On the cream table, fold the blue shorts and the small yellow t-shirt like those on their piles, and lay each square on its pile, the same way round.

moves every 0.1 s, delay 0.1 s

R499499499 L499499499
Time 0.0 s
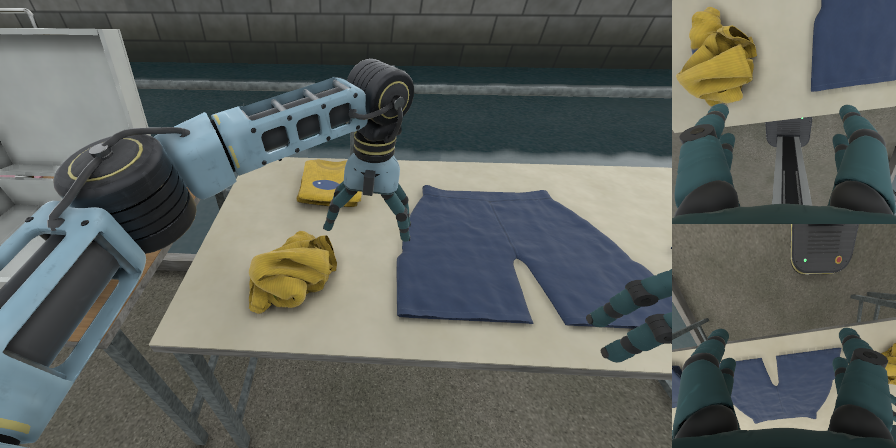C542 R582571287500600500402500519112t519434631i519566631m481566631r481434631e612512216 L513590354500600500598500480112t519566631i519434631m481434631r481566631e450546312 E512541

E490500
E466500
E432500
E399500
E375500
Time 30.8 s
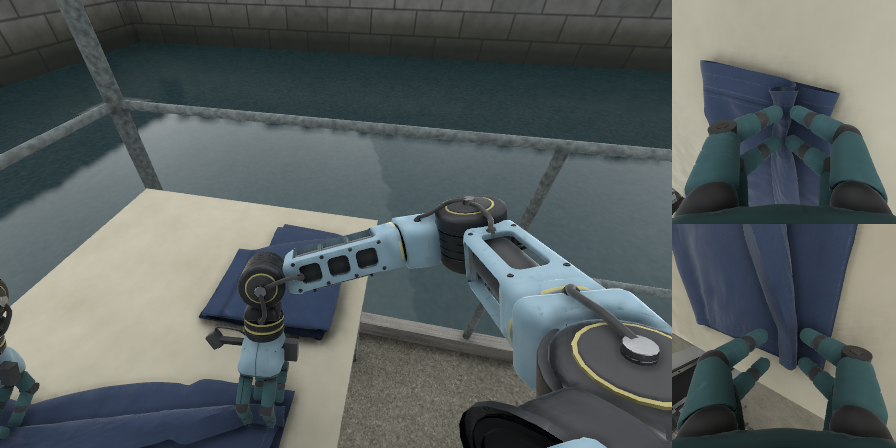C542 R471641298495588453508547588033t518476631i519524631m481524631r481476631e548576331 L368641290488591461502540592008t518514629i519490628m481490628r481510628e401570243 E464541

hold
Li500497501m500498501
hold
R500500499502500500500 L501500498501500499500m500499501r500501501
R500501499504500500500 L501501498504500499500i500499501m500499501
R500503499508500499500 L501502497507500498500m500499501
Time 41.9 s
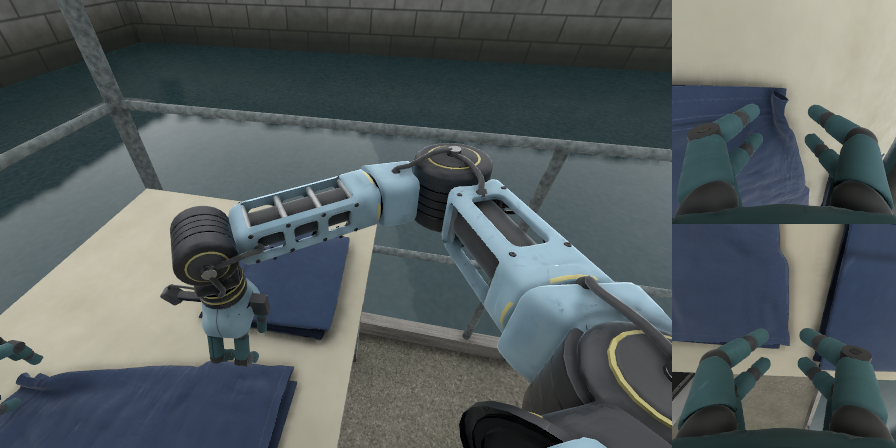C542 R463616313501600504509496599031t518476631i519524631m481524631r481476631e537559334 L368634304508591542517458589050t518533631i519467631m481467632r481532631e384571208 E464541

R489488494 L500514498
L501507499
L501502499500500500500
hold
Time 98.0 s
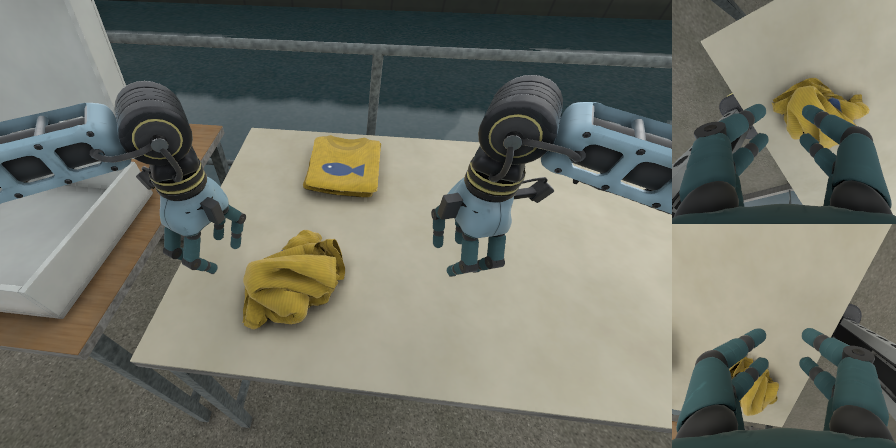C549 R545597320500600500520500402036t519474631i519526631m481526631r481474631e608548277 L452601324500600500552500586037t518527631i519473631m481474631r481526631e388547282 E506549

L504514492500522500500
L504515492500522500500
L503516492500522500500
L504517492500522500500
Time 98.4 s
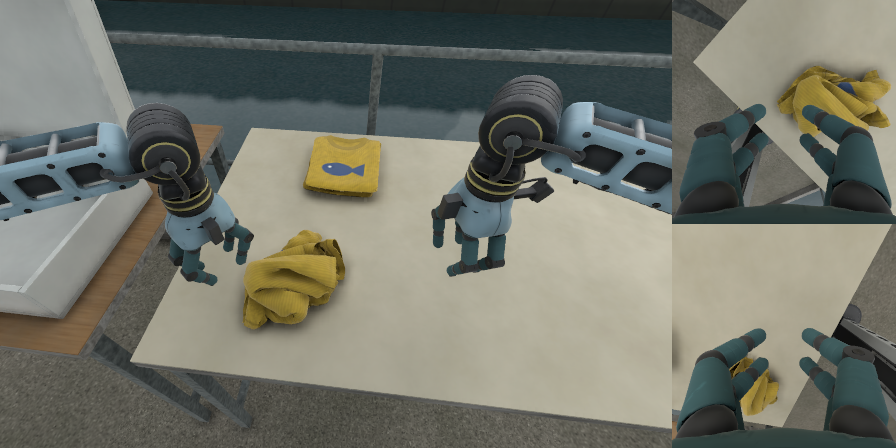C549 R545597320500600500520500402036t519474631i519526631m481526631r481474631e608548277 L453606321500600500572500570037t518527631i519473631m481474631r481526631e388549282 E506549

L504518492500522500500
L504519493500522500500
L504519493500522500500e500504502
L504519493500522500500e501504502
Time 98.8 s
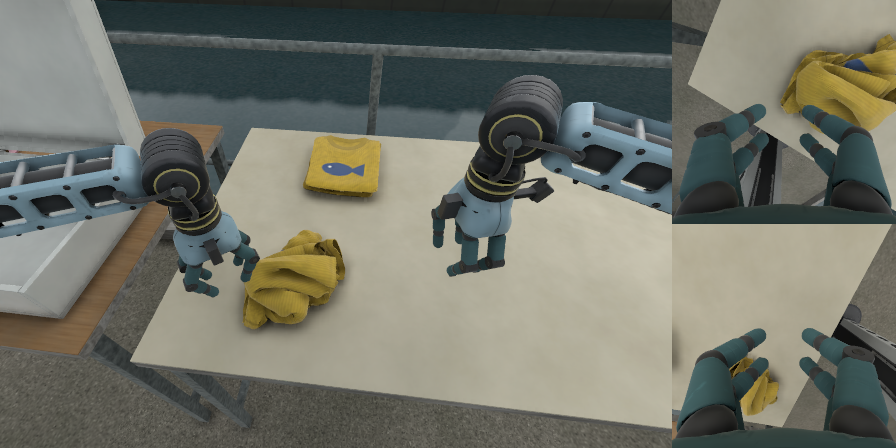C549 R545597320500600500520500402036t519474631i519526631m481526631r481474631e608548277 L454614319499600500589501546037t518527631i519473631m481474631r481526631e388552282 E506549

L504520493501522499500e502503502
L504522494500522499500
L504524494500522499500
L504527495500522500500
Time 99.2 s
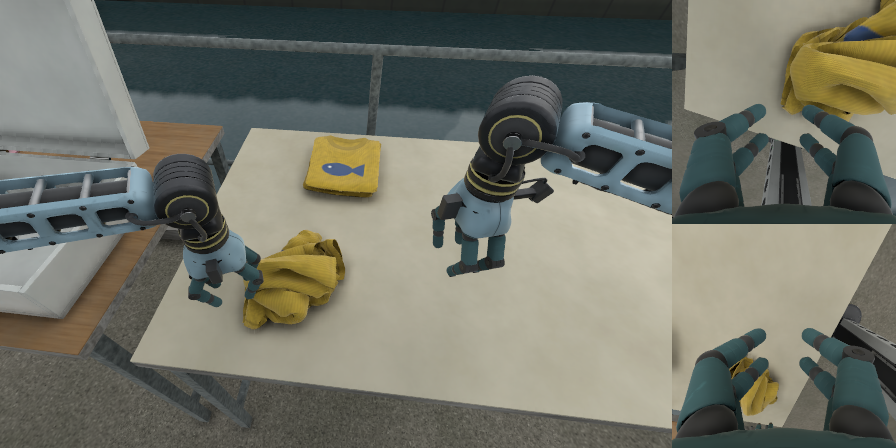C549 R545597320500600500520500402036t519474631i519526631m481526631r481474631e608548277 L456620317500600500597500524037t518527631i519473631m481474631r481526631e388553283 E506549

L504529494501522500500
L504526495501519500500
L502521496500514500500
L501512498500508500500
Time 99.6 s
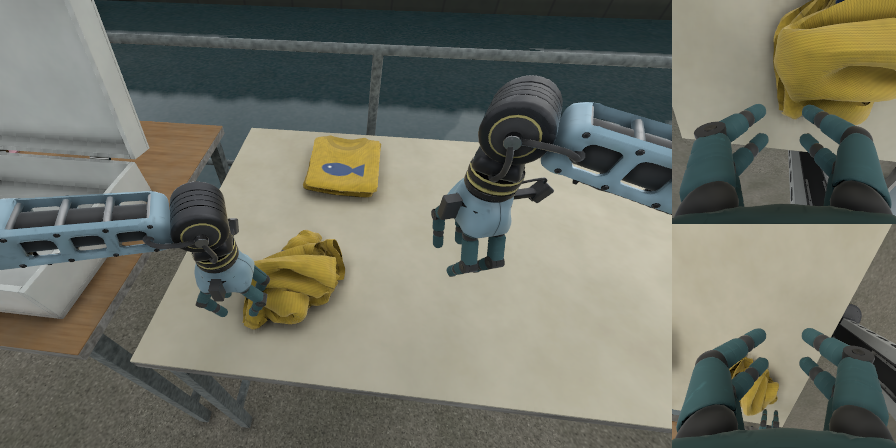C549 R545597320500600500520500402036t519474631i519526631m481526631r481474631e608548277 L457629316500600500600500500037t518527631i519473631m481474631r481526631e390556284 E506549

hold
hold
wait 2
L501504496
L502509492
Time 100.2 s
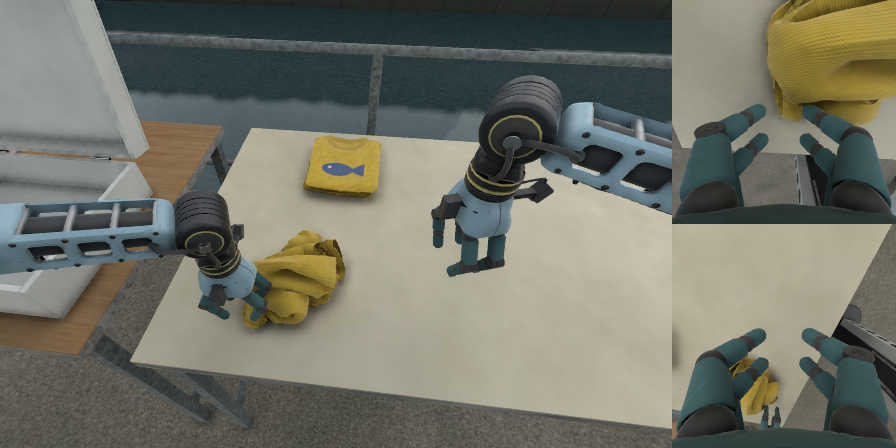C549 R545597320500600500520500402036t519474631i519526631m481526631r481474631e608548277 L457632316500600500600500495037t518527631i519473631m481474631r481526631e390557284 E506549

L503516489
L503520488
L502520491
L501518495
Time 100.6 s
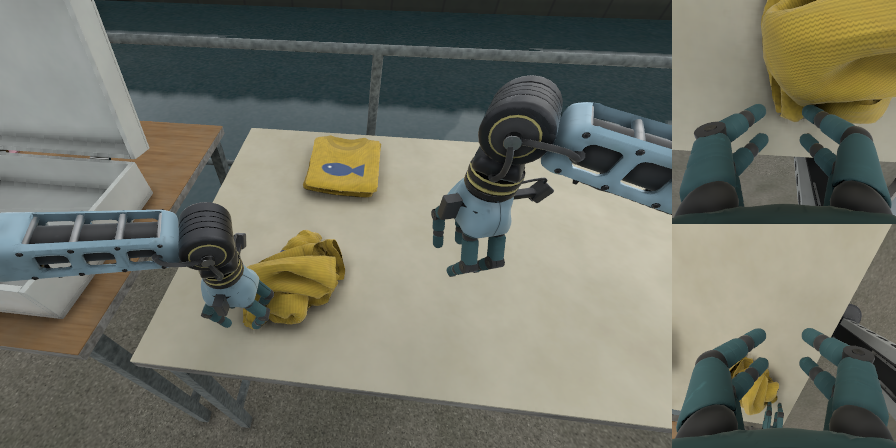C549 R545597320500600500520500402036t519474631i519526631m481526631r481474631e608548277 L458636313500600500600500496037t518526631i519473631m481474631r481526631e390559285 E506549

L500515499
L500513501
L500509502
L501506502
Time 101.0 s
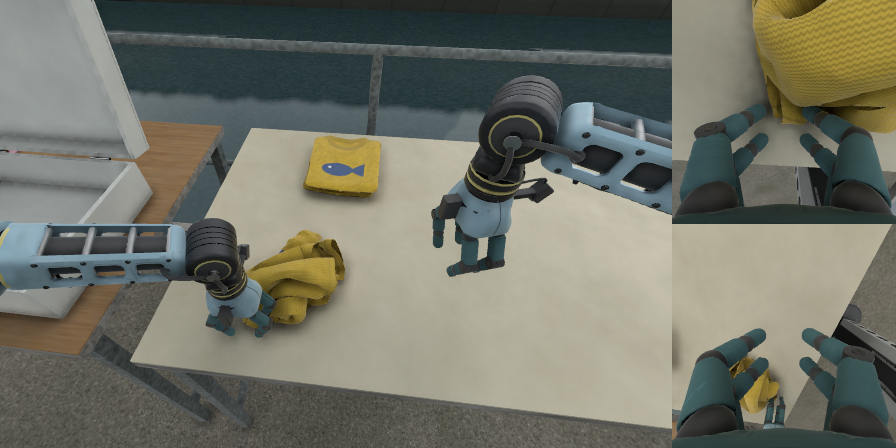C549 R545597320500600500520500402036t519474631i519526631m481526631r481474631e608548277 L458642312500600500600500496037t518526631i519473631m481474631r481526631e391561285 E506549

hold
hold
Lt501501501
hold
hold
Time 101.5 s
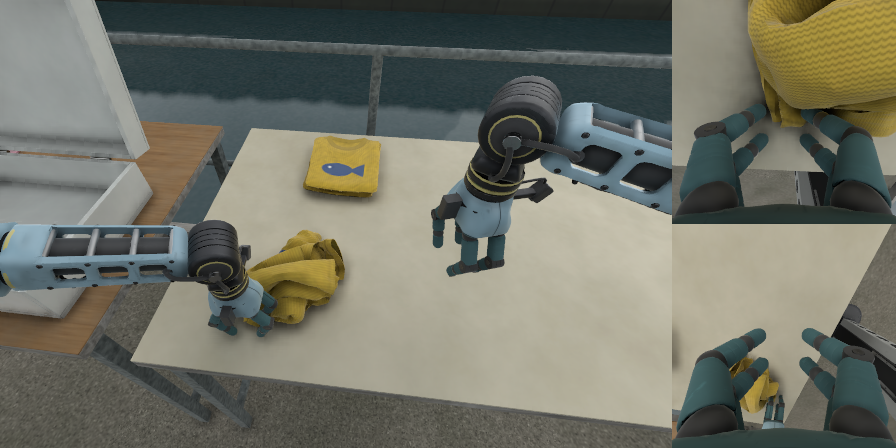C549 R545597321500600500520500402036t519474631i519526631m481526631r481474631e608549277 L458643313501600500600499495035t519525630i519473631m481474631r481526631e392562286 E506549

Lt501502502
hold
Lt500497501i500506499m500505500r500495500
Lt500495500
Li500506500r500495500
Lt500495500i500505500m500505500r500495500
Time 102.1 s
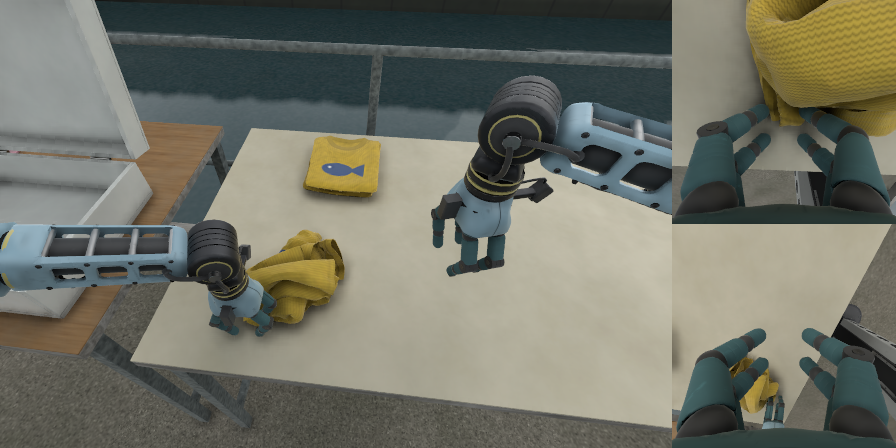C549 R545597321500600500520500402036t519474631i519526631m481526631r481474631e608549277 L458643313501600501600499495027t519522631i519478631m481478631r481522631e391562286 E506549

Lt500496500i500504500m500505500r500495500
Lt500496500i500505500r500495500
Lt500496500i500505500m500505500r500495500
Lm500505500r500495500
